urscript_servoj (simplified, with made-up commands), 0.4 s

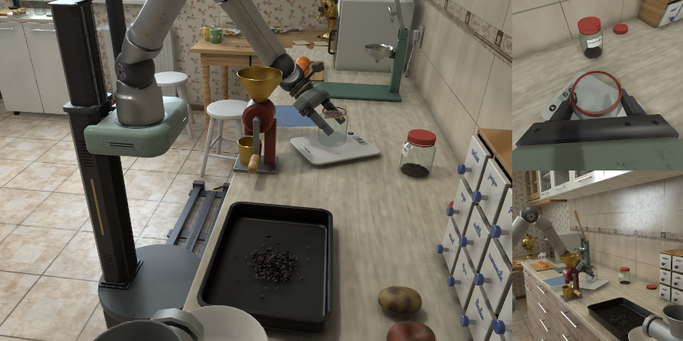R joints 29 33 34 120 -127 36 132, 638 -76 90, 73 -30 -62, -38 -92 0, 79. Torso joints 529. Base. Camera 580 -1217 574, -12 86 -49, 99 14 1
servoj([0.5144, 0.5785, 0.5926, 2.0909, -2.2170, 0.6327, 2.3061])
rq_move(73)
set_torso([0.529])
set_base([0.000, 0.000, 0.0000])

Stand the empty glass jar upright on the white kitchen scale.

servoj([0.5203, 0.6258, 0.5985, 2.0975, -2.2788, 0.6717, 2.3531])
rq_move(96)
